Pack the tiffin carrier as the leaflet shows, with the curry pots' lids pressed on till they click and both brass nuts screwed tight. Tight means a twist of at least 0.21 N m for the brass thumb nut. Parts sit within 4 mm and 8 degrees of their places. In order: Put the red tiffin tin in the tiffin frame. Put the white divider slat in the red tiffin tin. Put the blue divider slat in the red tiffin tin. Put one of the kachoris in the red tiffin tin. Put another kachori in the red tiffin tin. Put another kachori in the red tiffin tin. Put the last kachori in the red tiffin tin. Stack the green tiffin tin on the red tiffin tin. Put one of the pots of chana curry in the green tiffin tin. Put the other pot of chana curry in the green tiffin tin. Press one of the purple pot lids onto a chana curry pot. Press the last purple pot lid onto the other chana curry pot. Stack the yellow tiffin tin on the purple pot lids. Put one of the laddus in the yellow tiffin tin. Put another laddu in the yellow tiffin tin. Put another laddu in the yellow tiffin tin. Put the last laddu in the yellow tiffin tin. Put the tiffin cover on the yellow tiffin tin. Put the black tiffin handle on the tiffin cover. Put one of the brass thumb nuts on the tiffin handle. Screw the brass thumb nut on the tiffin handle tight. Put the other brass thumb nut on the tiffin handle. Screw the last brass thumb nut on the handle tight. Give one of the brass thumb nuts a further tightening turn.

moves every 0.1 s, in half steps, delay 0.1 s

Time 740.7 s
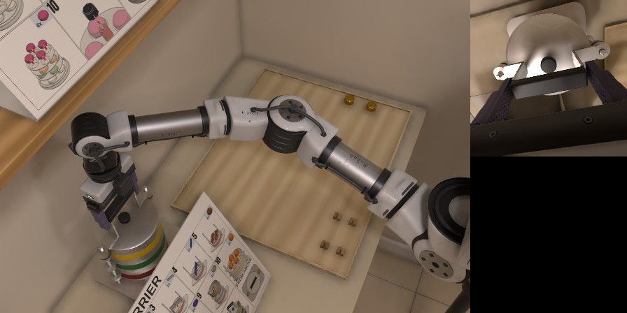C551 R428721396499600501544499590095e516676413

R500458500
R500426500
R508408505500498498500
R538434531500492498500
R570476561500484500500
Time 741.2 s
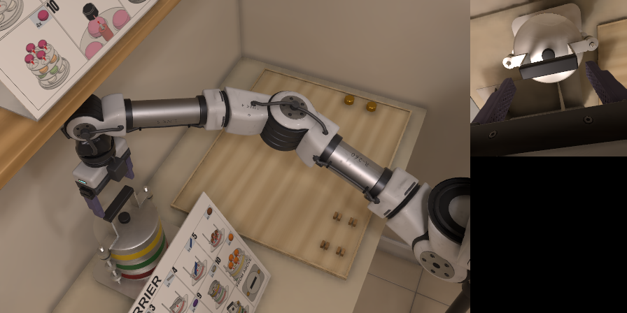C551 R429704397499600501543499590095e518668411

R588508581500480500500
R594524583500478500500
R594532581500478498500
R594534581500478498500e595528571
R596534581498478498500
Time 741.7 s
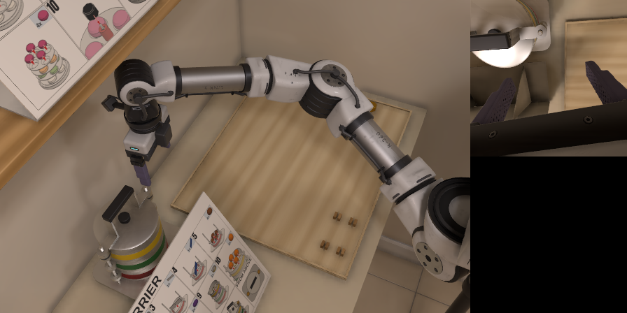C551 R453708418499600502525499597095e543671434

R596534583498478498500
R594534581500478500500
R594532579500478500500e602510534
R594532581500478498500e599498523
R594532581500480498500e597504517
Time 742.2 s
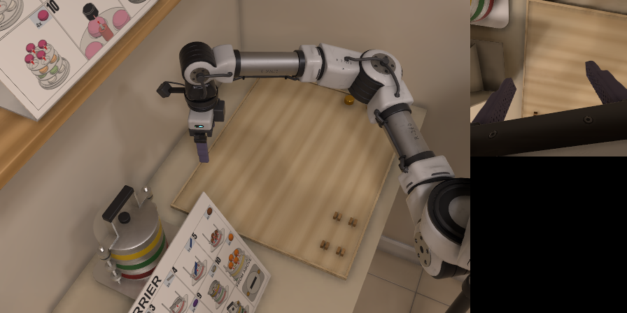C551 R478717440499600501504499600095e571675445

R592532581498480500500
R592532581498478500500
R592530581500478498500
R594530579500478498500
R594532579500478500500
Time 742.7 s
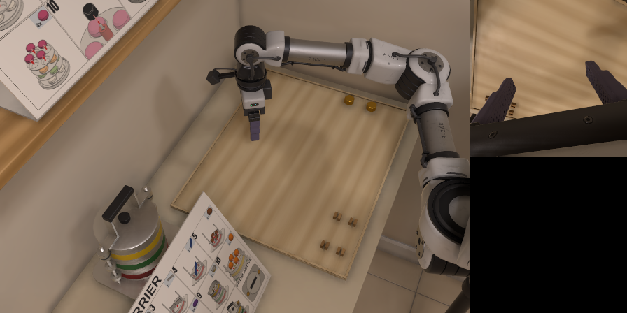C551 R504725462500600500484500599095e595681446

R592532581500478500500
R592532581500478498500
R592532581500480498500
R594532581502480500500
R594530581502478500500
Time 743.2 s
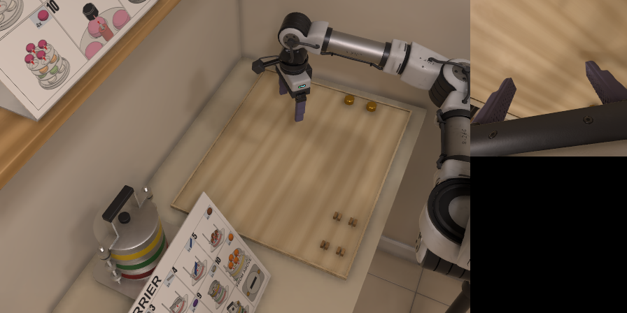C551 R529734483500600500465500594095e612688444

R594530579500478498500
R592532579500478498500
R592532581502478500500
R592532581502478500500
R592532581500478500500
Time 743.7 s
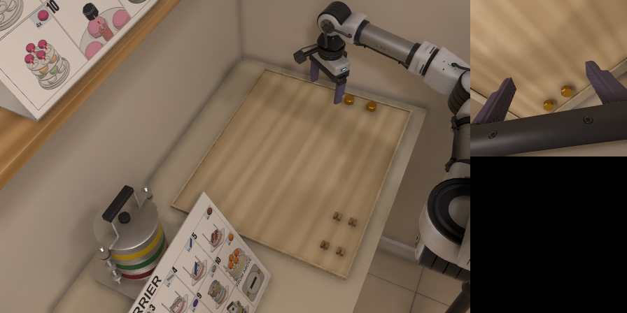C551 R554742505500600500446500584095e619692442

R587534577500480500500
R562550555502486498500
R536562531502492498500
R513556513
R502538504
